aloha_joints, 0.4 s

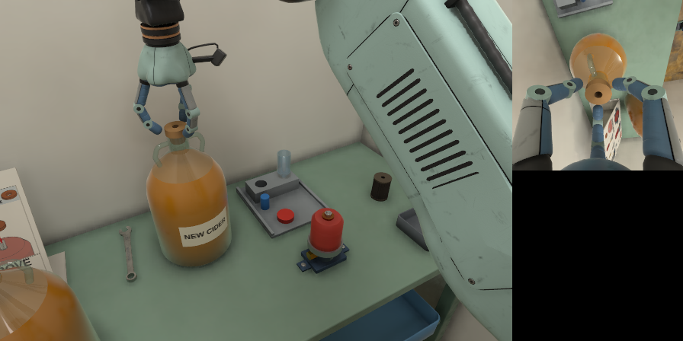R joints -8 34 65 0 74 -129, 595 86 308, 1 2 -100, -73 69 0, 51, tips 0 -33 146, 29 17 146, -29 17 146. Torso joints 292. Base. Camera 1 236 622, 72 -38 -58, -49 -87 -3
[-0.137, 0.600, 1.127, 0.001, 1.283, -2.249, 0.36, 0.000, -0.033, 0.146, 0.029, 0.017, 0.146, -0.029, 0.017, 0.146, 0.292, 0.000, 0.000, 0.000]

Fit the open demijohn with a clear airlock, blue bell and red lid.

[-0.138, 0.592, 1.101, 0.001, 1.318, -2.249, 0.29, 0.000, -0.028, 0.145, 0.021, 0.013, 0.144, -0.022, 0.013, 0.144, 0.292, 0.000, 0.000, 0.000]
